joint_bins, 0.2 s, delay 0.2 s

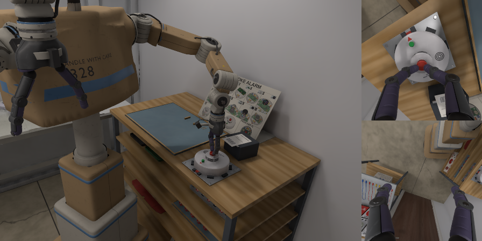R joints 151 41 -115 121 -83 46 73, 289 -290 464, 0 0 -100, 0 100 0, 126, tips 0 -74 146, 0 74 147. L joints 70 44 -95 89 -70 -14 88, 370 331 88, 0 0 -100, -71 70 0, 9, tips 0 12 145, 0 -14 146. Torso joints 680. Base. Camera 761 -565 707, -47 76 -45, 84 55 5

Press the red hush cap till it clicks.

128 128 128 129 128 128 128 255 128 128 128 128 128 128 131 130 130 133 123 129 132 0 128 128 128 128 128 128 128 128 128 128
